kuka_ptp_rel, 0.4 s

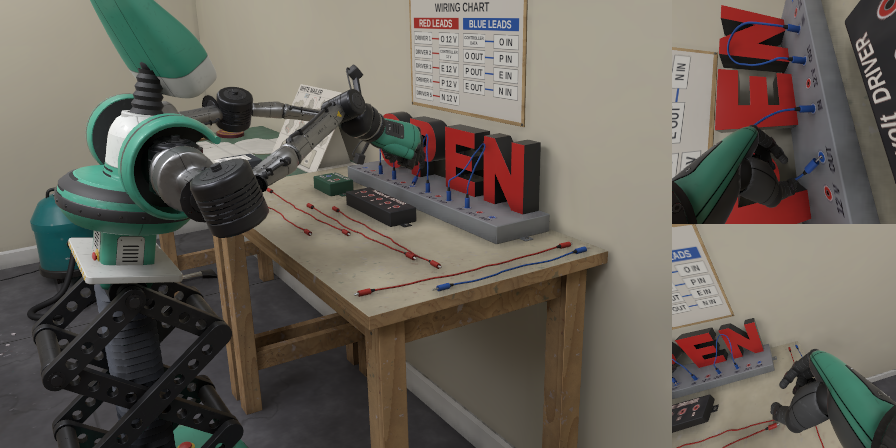R joints 96 95 -67 128 77 -53 87, 517 -284 251, 36 60 -72, 86 -51 0, 11, tips 15 28 124, 16 66 125, 6 43 74, -10 40 66, -22 39 59. L joints 108 17 -115 45 80 -25 -21, 830 165 102, 58 41 -71, -61 79 -4, 12, tips 15 -29 125, 15 -67 126, 6 -44 74, -10 -40 66, -22 -39 59. Torso joints 178. Base. Camera -224 -1492 578, 41 86 -31, 89 -45 -6

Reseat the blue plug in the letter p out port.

R: PTP_REL {A1 -0.07, A2 -0.06, A3 -0.07, A4 -0.08, A5 -0.06, A6 0.07, A7 -0.01}
R: GRIP(11.7)
L: PTP_REL {A1 -1.59, A2 -1.55, A3 -3.56, A4 -1.24, A5 -2.58, A6 2.49, A7 5.68}
L: GRIP(9.8)
L: SET_thumb({thumb_x -0.1, thumb_y -1.0, thumb_z 0.0})
L: SET_index({index_x 0.2, index_y 2.3, index_z 0.0})
